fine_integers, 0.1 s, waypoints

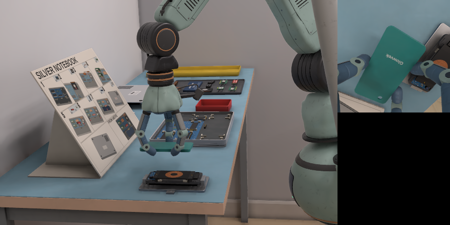R 292 285 61, -1 0 -100, -15 99 0, 58, tips 0 -46 146, 25 21 145, -25 21 145. Base. Camera -124 1361 435, 34 -91 -24, -94 -34 -5
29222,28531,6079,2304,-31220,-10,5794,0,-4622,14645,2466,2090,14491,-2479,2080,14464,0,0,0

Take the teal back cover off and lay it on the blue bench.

32319,22716,4554,2121,-31311,-11,4372,0,-3372,14445,2397,1458,14396,-2335,1407,14343,-38,3,1
